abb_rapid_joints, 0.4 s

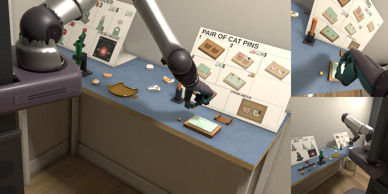R joints -11 65 -51 107 -56 -51 68, 544 -186 64, 4 -1 -100, 100 -5 4, 1, tips 18 34 107, 19 56 108, 6 45 62, -10 43 56, -22 42 51. Torso joints 758. Base. Camera -332 -904 675, 59 66 -47, 78 -61 11
MoveAbsJ [-11.4,65.0,-51.1,106.9,-56.0,-50.8,67.9], vmax, fine, tool0;
g_MoveTo 1.5;
Set_thumb [18.0,33.8,106.9];
Set_index [18.5,55.7,108.4];
Set_middle [6.4,44.8,62.3];
Set_ring [-10.1,43.2,55.7];
Set_little [-22.1,41.6,50.6];
Set_torso [757.6];
Set_base [0.0,0.0,0.0];

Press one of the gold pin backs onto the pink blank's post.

MoveAbsJ [-6.7,69.1,-49.8,102.0,-56.3,-51.6,68.0], vmax, fine, tool0;
g_MoveTo 0.0;
Set_thumb [19.4,48.0,98.8];
Set_index [21.4,41.7,98.6];
Set_ring [-10.3,43.5,55.7];
Set_little [-21.8,41.5,50.5];
Set_base [0.0,0.1,0.0];
